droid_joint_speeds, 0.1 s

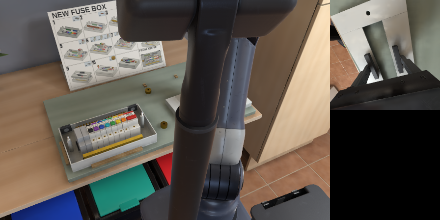R joints 27 30 95 0 54 -124, 430 -186 54, 0 0 -100, 99 13 0, 86. Torso joints 523. Camera -290 292 806, 66 -28 -70, -36 -93 3

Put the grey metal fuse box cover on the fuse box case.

[-0.07, -0.30, -0.07, 0.00, 0.36, 0.06, 0.31, 0.001]
